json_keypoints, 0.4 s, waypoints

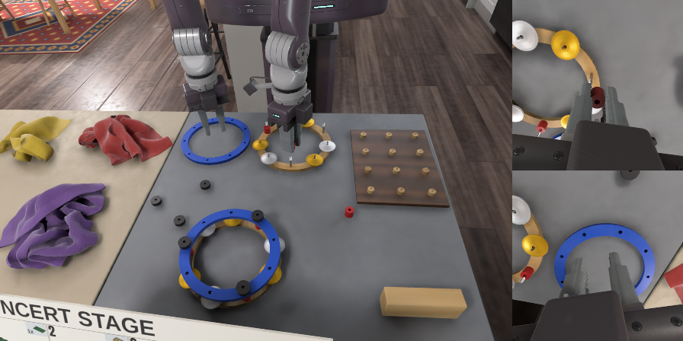R 312 -186 106, -1 0 -100, 43 -90 0, 28. L 360 6 98, 1 1 -100, 87 -49 0, 16. Base. Camera 923 57 592, -68 -17 -71, -14 98 -10
{"right": {"points": [312.4, -186.4, 226.1, 301.4, -164.4, 106.2, 322.0, -207.9, 106.0]}, "left": {"points": [358.7, 5.7, 218.2, 375.6, -2.6, 98.3, 343.8, 15.2, 98.1]}, "base": [0.0, 0.0, 0.000]}

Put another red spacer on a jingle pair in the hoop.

{"right": {"points": [313.2, -186.3, 225.8, 302.2, -164.3, 105.9, 322.8, -207.9, 105.7]}, "left": {"points": [348.5, 3.3, 210.4, 363.1, -4.6, 90.4, 334.2, 11.6, 90.4]}, "base": [-0.1, 0.0, 0.000]}
